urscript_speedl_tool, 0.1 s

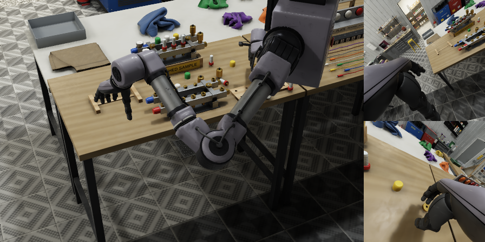R 354 1274 2148, -1 100 -1, 11 1 99, 45, tips 15 17 125, 23 77 126, 5 77 125, -11 40 66, -27 38 59. L -198 877 1204, 0 100 0, 56 0 -83, 96, tips 15 12 123, 26 -105 124, 5 -106 125, -16 -106 122, -40 -102 103. Base. Camera 1335, 0 61 79, 100 1 0

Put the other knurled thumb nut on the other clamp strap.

speedl(in_tool([-0.073, 0.127, 0.041, -0.01, -0.01, 0.57]), a=5) # right
rq_move(133) # right
set_thumb([0.000, 0.000, 0.000]) # right
set_index([0.000, 0.000, 0.000]) # right
set_middle([0.000, 0.000, 0.000]) # right
set_ring([0.000, 0.000, 0.000]) # right
set_little([0.000, 0.000, 0.000]) # right
speedl(in_tool([0.000, 0.000, 0.000, 0.00, 0.00, 0.00]), a=5) # left
rq_move(0) # left
set_thumb([0.000, 0.000, 0.000]) # left
set_index([0.000, 0.000, 0.000]) # left
set_middle([0.000, 0.000, 0.000]) # left
set_ring([0.000, 0.000, 0.000]) # left
set_little([0.000, 0.000, 0.000]) # left
set_base([0.000, 0.000, 0.00])
